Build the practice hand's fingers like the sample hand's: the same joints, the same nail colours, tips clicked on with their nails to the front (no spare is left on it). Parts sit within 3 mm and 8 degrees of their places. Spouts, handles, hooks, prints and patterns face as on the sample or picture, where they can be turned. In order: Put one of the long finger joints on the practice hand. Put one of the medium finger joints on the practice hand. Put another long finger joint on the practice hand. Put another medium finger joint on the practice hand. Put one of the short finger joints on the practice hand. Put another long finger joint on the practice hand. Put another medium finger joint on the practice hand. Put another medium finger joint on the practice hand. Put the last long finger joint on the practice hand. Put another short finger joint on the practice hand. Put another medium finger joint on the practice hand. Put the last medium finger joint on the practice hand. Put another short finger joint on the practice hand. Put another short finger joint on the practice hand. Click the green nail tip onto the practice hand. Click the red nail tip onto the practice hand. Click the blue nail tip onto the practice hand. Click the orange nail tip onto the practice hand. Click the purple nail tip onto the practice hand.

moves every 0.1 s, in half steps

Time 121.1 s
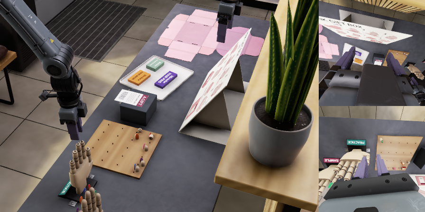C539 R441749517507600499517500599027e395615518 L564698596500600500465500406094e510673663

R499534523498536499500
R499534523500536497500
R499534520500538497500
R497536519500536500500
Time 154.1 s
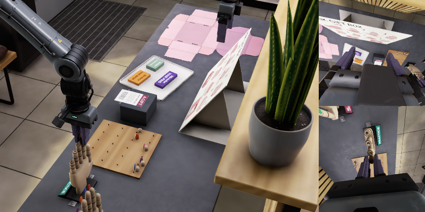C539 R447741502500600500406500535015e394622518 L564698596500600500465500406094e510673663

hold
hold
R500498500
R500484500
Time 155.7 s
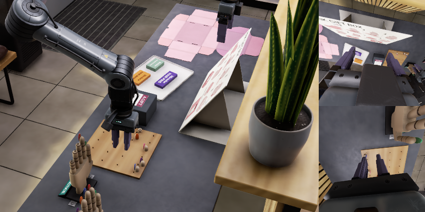C539 R479757511498600492403500526027e419646517 L564698596500600500465500406094e510672663

R554582516494494501500
R542570512494494501500
R526554506
R513534503497498500500
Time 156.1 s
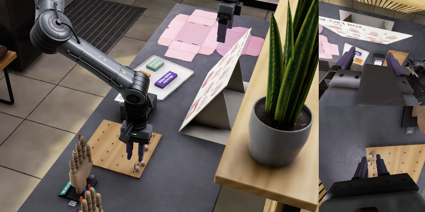C539 R488772514497599489403500523027e432658522 L564698596500600500465500406094e510672663

R504516501
R500506500
hold
hold
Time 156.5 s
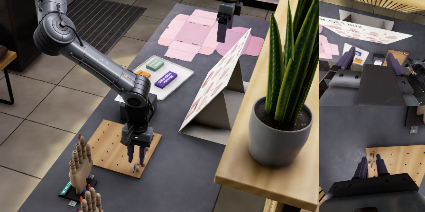C539 R489775514497599488402500522027e433659523 L564698596500600500465500406094e510673663

hold
hold
R503514500
R503530500500498500500
R502540501
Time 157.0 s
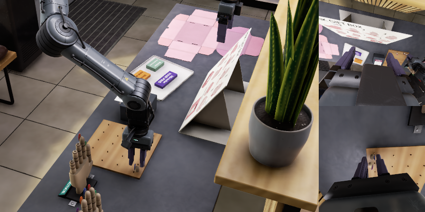C539 R489779514497599488402500521027e434661524 L564698596500600500465500406094e510673663

R499542502
R498530499
R498516499
hold
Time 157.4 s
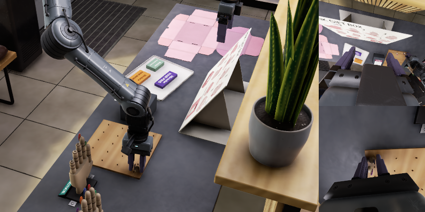C539 R489785514497599488402500521027e436665527 L564698596500600500465500406094e510672663

hold
R502500501500500500473
hold
hold
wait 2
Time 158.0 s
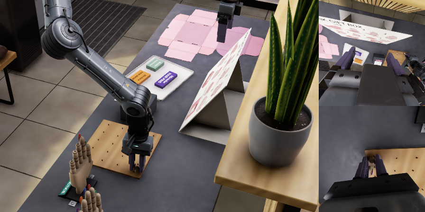C539 R489785514497599488402500521016e436665527 L564698596500600500465500406094e510673663

hold
R498498499
R498484499
R494466498
